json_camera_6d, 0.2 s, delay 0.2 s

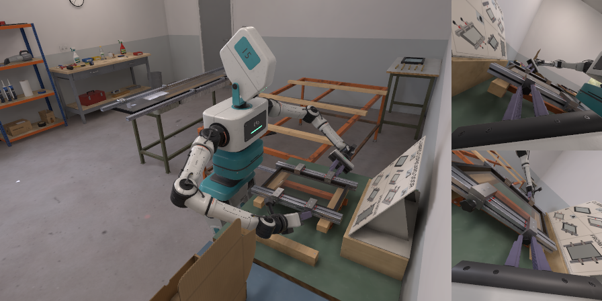R 320 261 1144, 73 0 69, 66 -28 -70, 22. L 529 116 1402, -57 41 -71, -69 -71 15, 22. Base. Camera 880, -5 -88 -47
{"right": {"position": [0.320, 0.261, 1.144], "rotation": [-0.195, -0.959, 0.204, 0.660, -0.283, -0.696], "gripper": 0.022}, "left": {"position": [0.529, 0.116, 1.402], "rotation": [0.438, -0.577, -0.689, -0.691, -0.706, 0.152], "gripper": 0.022}, "base": [0.000, 0.000, 0.000]}

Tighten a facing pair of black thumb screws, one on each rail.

{"right": {"position": [0.322, 0.265, 1.146], "rotation": [0.056, -0.998, -0.026, 0.791, 0.061, -0.609], "gripper": 0.012}, "left": {"position": [0.529, 0.120, 1.403], "rotation": [0.100, -0.827, -0.554, -0.813, -0.389, 0.434], "gripper": 0.013}, "base": [0.000, 0.000, 0.000]}
